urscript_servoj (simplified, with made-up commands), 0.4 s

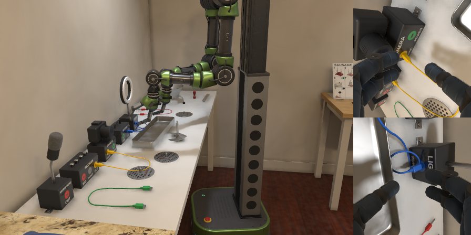R joints -34 -5 95 0 -85 46, 471 -34 131, 68 -9 -73, 71 -18 68, 31, tips 0 -24 146, 12 23 146, -12 24 147. L joints 2 -5 101 0 -93 9, 532 251 169, 67 13 -73, -71 -15 -68, 31, tips 0 24 145, 12 -24 147, -12 -23 146. Torso joints 816. Base. Camera 338 1675 653, -1 -95 -32, -100 2 -3
right: servoj([-0.5995, -0.0823, 1.6503, -0.0037, -1.4890, 0.7966])
right: rq_move(193)
right: set_thumb([0.000, -0.024, 0.146])
right: set_index([0.012, 0.023, 0.146])
right: set_middle([-0.012, 0.024, 0.147])
left: servoj([0.0411, -0.0827, 1.7621, 0.0017, -1.6217, 0.1554])
left: rq_move(193)
left: set_thumb([0.000, 0.024, 0.145])
left: set_index([0.012, -0.024, 0.147])
left: set_middle([-0.012, -0.023, 0.146])
set_torso([0.816])
set_base([0.000, 0.000, 0.0000])

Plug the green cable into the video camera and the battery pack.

right: servoj([-0.6027, -0.0789, 1.6464, -0.0051, -1.4898, 0.7996])
right: rq_move(192)
right: set_middle([-0.012, 0.023, 0.147])
left: servoj([0.0457, -0.0812, 1.7590, 0.0035, -1.6207, 0.1509])
left: set_thumb([0.000, 0.025, 0.145])
set_base([0.006, 0.043, 0.0020])
